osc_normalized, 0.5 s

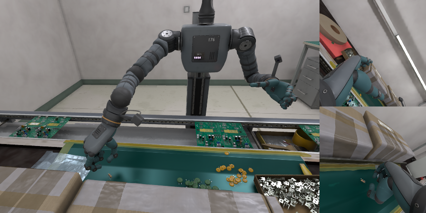R 625 -345 36, 1 -1 -100, 78 -63 1, 8, tips 17 30 106, 18 64 107, 6 43 74, -10 40 66, -22 39 60. L 407 185 203, 59 -80 14, -80 -60 -1, 96, tips 15 12 123, 21 -106 124, 4 -106 125, -13 -107 122, -28 -104 102. Camera 963 -113 447, -86 -12 -49, -12 99 -4

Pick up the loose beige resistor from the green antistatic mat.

[0.031, 0.041, -0.156, -0.009, 0.019, -0.014, 0.83, 0.000, 0.000, 0.000, 0.000, 0.000, 0.000, 0.000, 0.000, 0.000, 0.000, 0.000, 0.000, 0.000, 0.000, 0.000, 0.000, 0.000, 0.000, 0.000, 0.000, 0.000, -1.00, 0.000, 0.000, 0.000, 0.000, 0.000, 0.000, 0.000, 0.000, 0.000, 0.000, 0.000, 0.000, 0.000, 0.000, 0.000]
